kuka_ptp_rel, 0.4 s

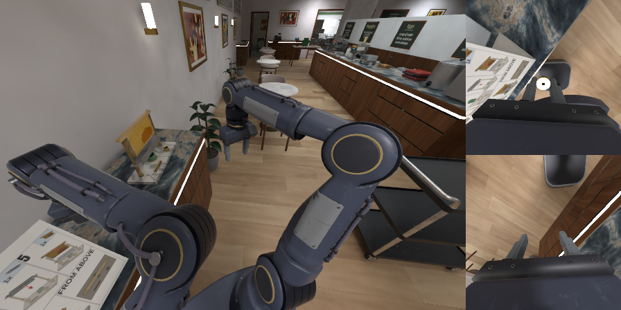R joints 14 7 22 83 -23 93 7, 412 -290 317, 0 0 -100, 0 100 0, 66. L joints -70 67 -111 93 47 96 138, 422 150 252, 0 1 -100, -12 -99 -1, 26. Torso joints 583. Base. Camera 44 -46 687, 65 -40 -65, -53 -85 0

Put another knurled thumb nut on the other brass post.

R: PTP_REL {A1 0.03, A2 -0.06, A3 -0.01, A4 0.04, A5 0.03, A6 -0.01, A7 -0.04}
L: PTP_REL {A1 -0.06, A2 0.00, A3 -0.04, A4 0.04, A5 -0.01, A6 0.00, A7 0.00}
L: GRIP(14.7)
SET_base({forward 2.1, left -12.6, turn_left 8.61})
